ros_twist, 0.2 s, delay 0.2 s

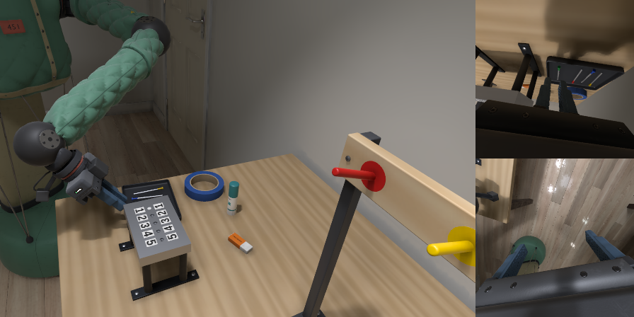R 626 -574 319, 0 0 -100, 0 -100 0, 110. L 839 -270 74, 46 45 -77, -70 72 0, 15. Camera 1335 -668 583, -39 76 -53, 86 50 9

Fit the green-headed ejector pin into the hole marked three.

right_twist: {linear: {x: -0.003, y: 0.000, z: 0.002}, angular: {x: 0.00, y: 0.00, z: 0.00}}
right_gripper: {position: 0.110}
left_twist: {linear: {x: 0.001, y: 0.001, z: -0.006}, angular: {x: 0.04, y: -0.06, z: 0.13}}
left_gripper: {position: 0.015}
